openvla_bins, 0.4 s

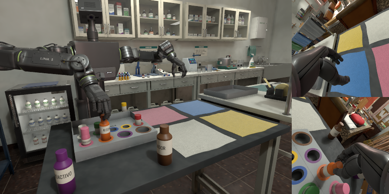R -150 69 581, 4 97 25, 73 15 -67, 13, tips 12 24 105, 20 49 106, 5 50 105, -8 36 47, -18 35 43. L 203 -132 1011, 3 97 23, -84 -10 54, 42, tips 12 -12 104, 20 -67 105, 5 -67 105, -9 -33 56, -18 -33 50. Base. Camera 327, -4 -97 -23

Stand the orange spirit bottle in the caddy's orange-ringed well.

129 135 130 128 128 128 0 128 128 128 128 128 128 128 128 128 128 128 128 128 128 128 128 128 128 128 128 128 133 128 128 128 128 128 128 128 128 128 128 128 128 128 128 128 128 128 128
